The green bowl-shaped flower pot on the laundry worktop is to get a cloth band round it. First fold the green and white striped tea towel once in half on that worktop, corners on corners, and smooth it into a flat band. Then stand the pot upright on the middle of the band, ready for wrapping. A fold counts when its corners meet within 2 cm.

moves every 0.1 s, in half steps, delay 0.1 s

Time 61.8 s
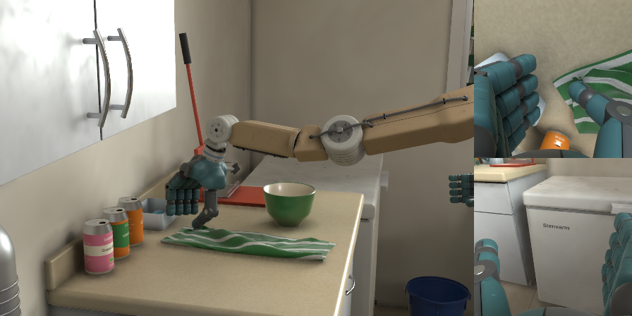C514 R704669806401513502502502600157t500404681i543593684m514593684r486593684l457593684e770616734 L466640673465593512562533429043t500536680i543467683m514467683r486467683l457467683e565579628

hold
hold
hold
Ll500497501
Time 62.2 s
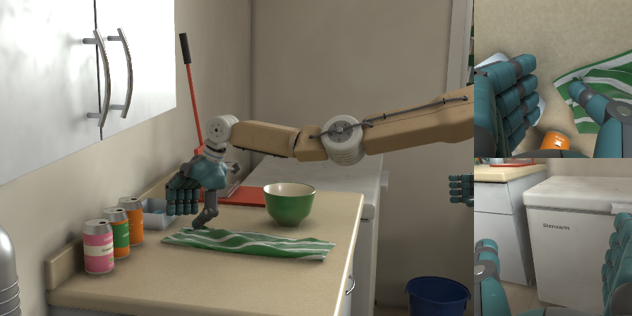C514 R704669806401513502502502600157t500404681i543593684m514593684r486593684l457593684e770616734 L466640673465593512562533429043t500536680i543467683m514467683r486467683l457467683e565579628

hold
hold
hold
hold
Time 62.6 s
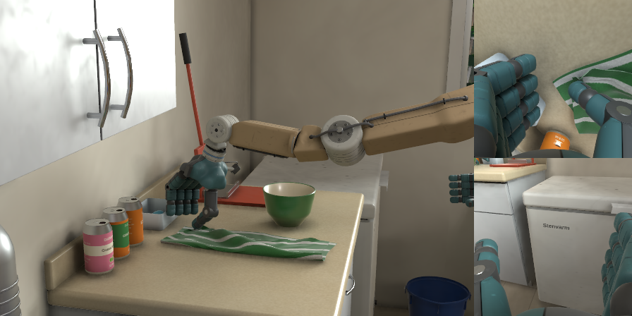C514 R704669806401513502502502600157t500404681i543593684m514593684r486593684l457593684e770616734 L466640673465593512562533429043t500536680i543467683m514467683r486467683l457467683e565579628

hold
hold
hold
Ll500496501
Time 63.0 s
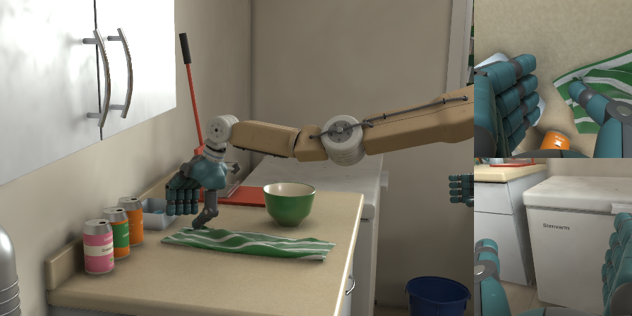C514 R704669806401513502502502600157t500404681i543593684m514593684r486593684l457593684e770616734 L466640673465593512562533429043t500536680i543467683m514467683r486467683l457467683e565579628

hold
hold
hold
hold
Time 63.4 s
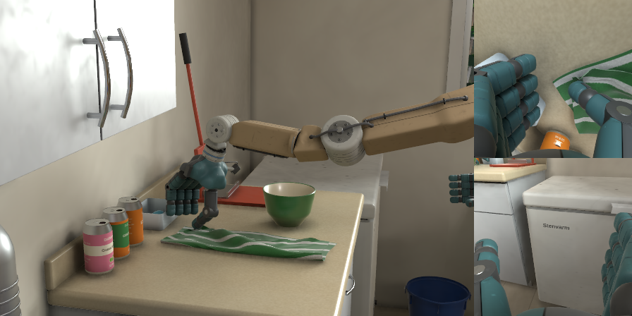C514 R704669806401513502502502600157t500404681i543593684m514593684r486593684l457593684e770616734 L466640673465593512562533429043t500536680i543467683m514467683r486467683l457467683e565579628

hold
hold
Ll500496502
Ll500495502
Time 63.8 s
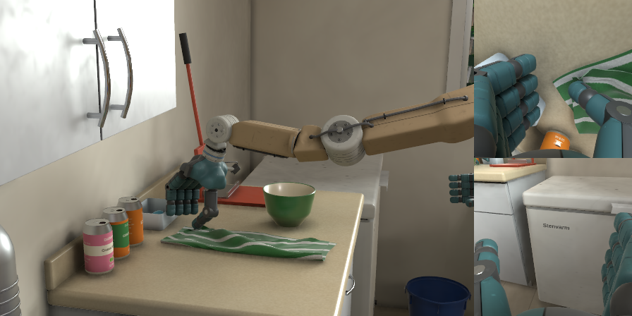C514 R704669806401513502502502600157t500404681i543593684m514593684r486593684l457593684e770616734 L466640673465593512562533429043t500536680i543467683m514467683r486467683l457467683e565579628

hold
L504496498
hold
hold
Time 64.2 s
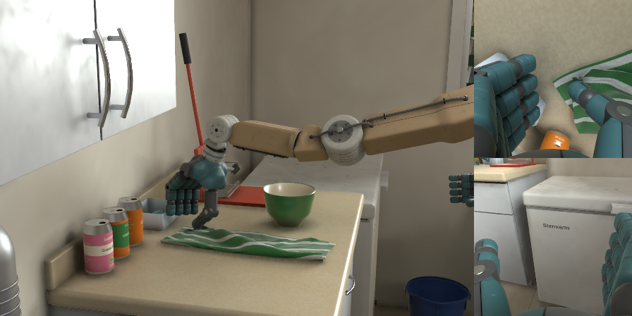C514 R705669806401513502502502600157t500404681i543593684m514593684r486593684l457593684e770616734 L466640673465593512562533429043t500536680i543467683m514467683r486467683l457467683e565579628

hold
hold
hold
hold
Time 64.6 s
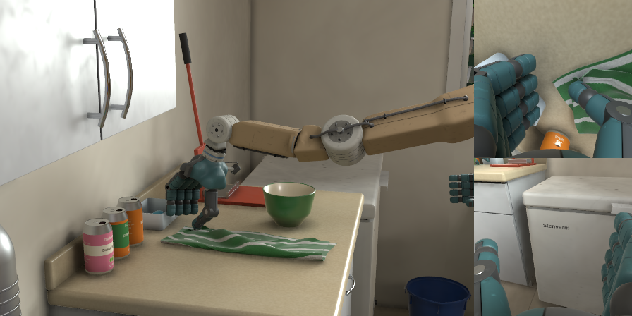C514 R705669806401513502502502600157t500404681i543593684m514593684r486593684l457593684e769616734 L466640673464593512562533429043t500536680i543467683m514467683r486467683l457467683e565579628

hold
L504494498500502500500
Ll500495502
hold
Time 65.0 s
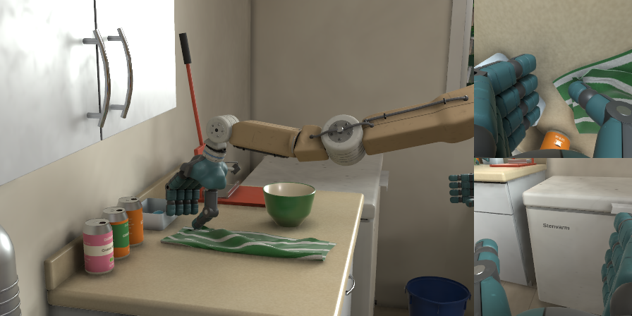C514 R705669806401513502502502600157t500404681i543593684m514593684r486593684l457593684e769616734 L466640673465593512561533428043t500536680i543467683m514467683r486467683l457467683e565579628

L504496498t500498500i500501500m500501500r500501500l500498501
L506498496t500493500i500507500m500507500r500507500l500506500
L510502493t500488500i500512500m500512500r500512500l500512500
L511504489t500488500i500512500m500512500r500512500l500512500
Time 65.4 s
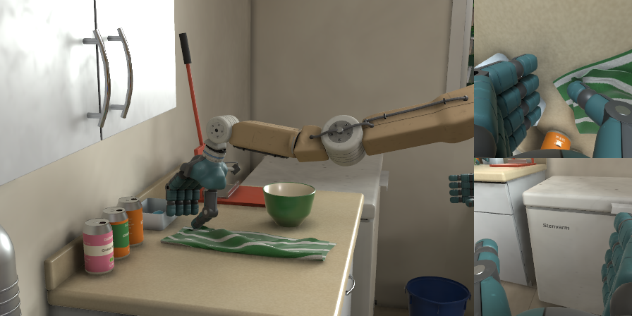C514 R704669806401513502502502600157t500404681i543593684m514593684r486593684l457593684e769616734 L466641673464593512561533428036t500533680i543471684m514471684r486471684l457471684e565579628

L511502489t500498500i500501500m500501500r500501500l500501500
L511500489t500497500i500501500m500501500r500501500l500501500
L511498491t500497500i500503500m500503500r500503500l500503500
L509498491t500499500i500501500m500501500r500501500l500501500
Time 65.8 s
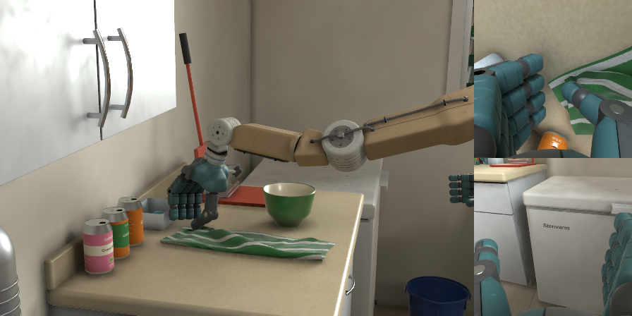C514 R704669806401513502502502600157t500404681i543593684m514593684r486593684l457593684e770616734 L467642671464593512561533428022t500525680i543477684m514477684r486477684l457477684e565582625

L508496494t500498500i500501500m500501500r500501500l500501500
Lt500498501i500502500m500502500r500502500l500502500
L504494496t500499500i500501500m500501500r500501500l500501500
L498494498i500501500m500501500r500501500l500501500
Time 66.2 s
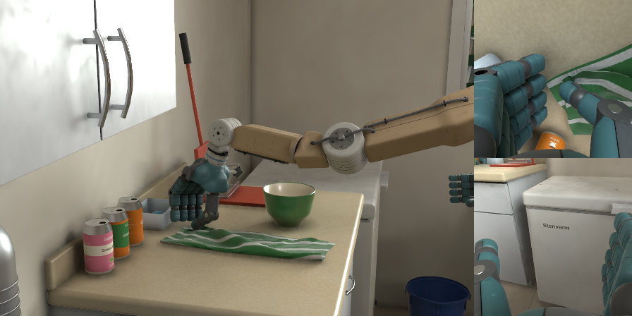C514 R704669806401513502502502600157t500404681i543593684m514593684r486593684l457593684e770616734 L468642670465593512561533428017t500522680i543480684m514480684r486480684l457480684e565583623

L494494502500498502500t500499500i500501500m500501500r500501500l500501500
L494494504t500498500
L496494504500500504500t500500501
L496494502502502506500t500498500i500501500m500501500r500501500l500501500
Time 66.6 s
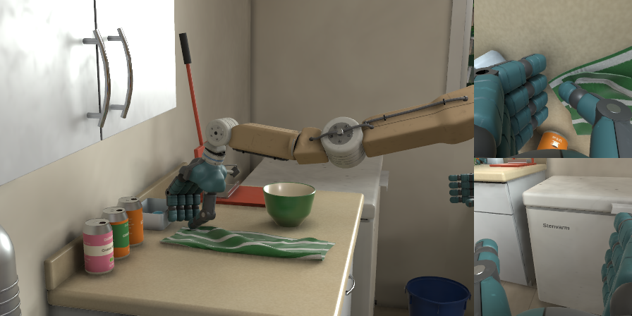C514 R704669806401513502502502600157t500404681i543593684m514593684r486593684l457593684e770616734 L465642671464593512562533429015t500521680i543481683m514481683r486481683l457481683e565580627

L496496500502500506500t500500501
L494494500503500508500
L494494502503500508500
hold
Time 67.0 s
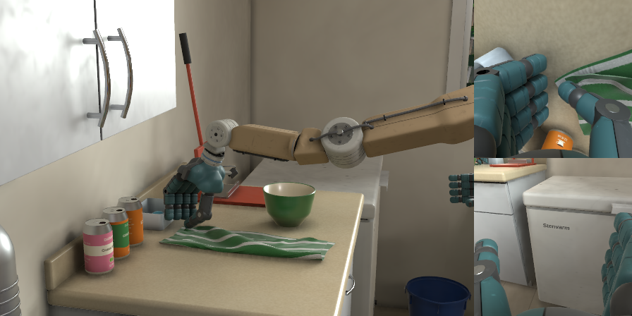C514 R704669806401513502502502600157t500404681i543593684m514593684r486593684l457593684e770616734 L463642672460591513560537429013t500521681i543482683m514482683r486482683l457482683e565581627

Lt500500499
hold
hold
L502494498t500501500l500498501
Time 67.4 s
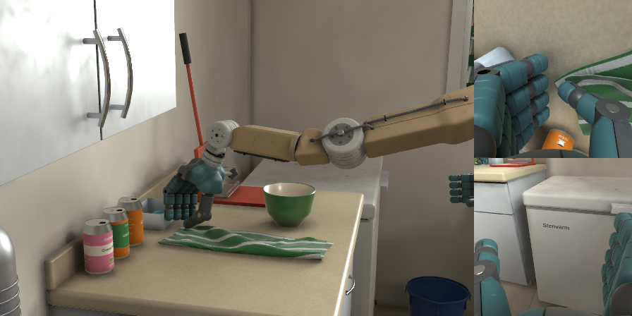C514 R705669806401513502502502600157t500404681i543593684m514593684r486593684l457593684e769616734 L463642672459590513560538429012t500521680i543483683m514483683r486483683l457483683e565581627

hold
L502490498l500497501
L506482498
L510474493500502500500
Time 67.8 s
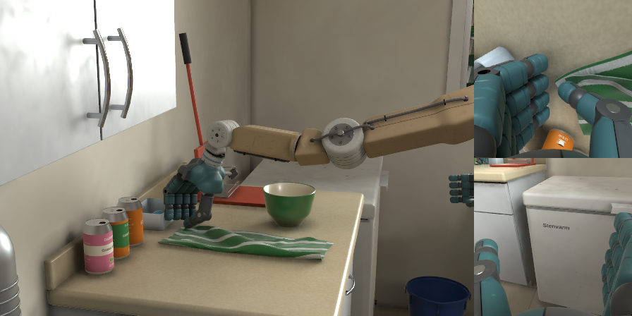C514 R704669806401513502502502600157t500404681i543593684m514593684r486593684l457593684e769616734 L463641672459590513560538429012t500521680i543483683m514483683r486483683l457483683e565581627

L517470485498504498500l500496501
L527468476496506494500l500498501
L532466470495508492500l500499500
L532468468495508492500l500500501
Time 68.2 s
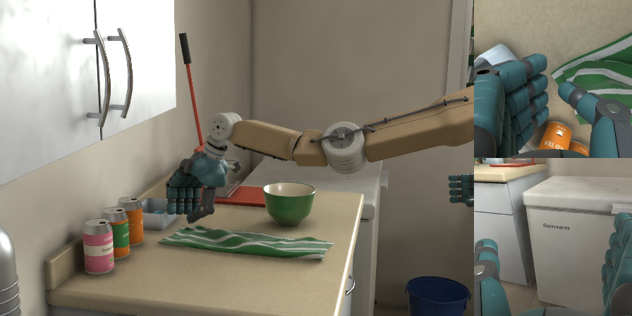C514 R704669806401513502502502600157t500404681i543593684m514593684r486593684l457593684e770616734 L466636669462591513558535426014t500521680i543482684m514482684r486482684l457482684e565582621

L532468466495508492500l500501500
L532468468493508490500l500501500
L532468468493508490500l500501500
L526474474495506492500l500501500
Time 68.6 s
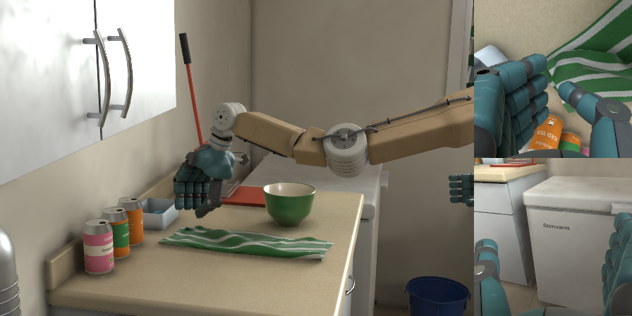C514 R705669806401513502502502600157t500404681i543593684m514593684r486593684l457593684e770616734 L472630663468594511555528421014t500521680i543482684m514482684r486482684l457482684e564582612

L517484483l500501500
L508492494l500501500
L504496500500500498500l500501500
Ll500501500
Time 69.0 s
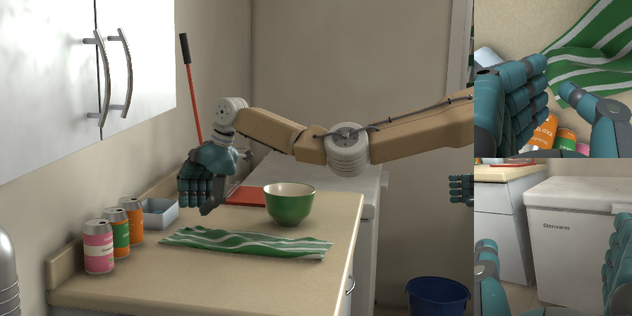C514 R704669806401513502502502600157t500404681i543593684m514593684r486593684l457593684e769616734 L474628660470595510554526420014t500521680i543482684m514482684r486482684l457482684e563581608

Ll500501500
L502498504t500506500i500495500m500495500r500495500l500495500
L495506514t500511500i500489500m500489500r500489500l500489500
L490512527
